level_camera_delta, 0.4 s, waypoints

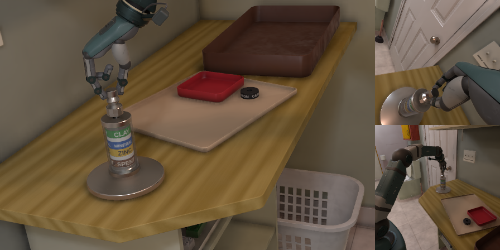R -179 371 984, 0 100 0, -99 0 -12, 5, tips 8 32 124, 18 61 126, 6 44 77. Base. Camera 565, -4 42 91, 100 10 0

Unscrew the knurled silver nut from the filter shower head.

R500500501500500500506t502496500i502507500m500500500 B500500500
